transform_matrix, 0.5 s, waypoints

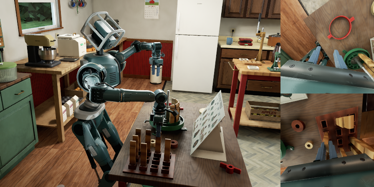R 483 -398 147, 1 0 -100, 3 -100 0, 12. L 360 289 282, 1 0 -100, 74 -68 1, 44. Base. Camera 616 -1592 799, -18 92 -34, 98 20 2
right matrix: 0.999 0.030 0.014 0.483 0.030 -1.000 -0.001 -0.398 0.014 0.001 -1.000 0.147; gripper: 0.012
left matrix: 0.675 0.737 0.006 0.360 0.737 -0.675 -0.002 0.289 0.002 0.006 -1.000 0.282; gripper: 0.044
base: 0.000 0.000 0.000

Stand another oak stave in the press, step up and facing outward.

right matrix: 0.999 0.029 0.016 0.482 0.029 -1.000 0.000 -0.397 0.016 0.001 -1.000 0.164; gripper: 0.000
left matrix: 0.675 0.738 0.006 0.360 0.738 -0.675 -0.002 0.289 0.002 0.006 -1.000 0.282
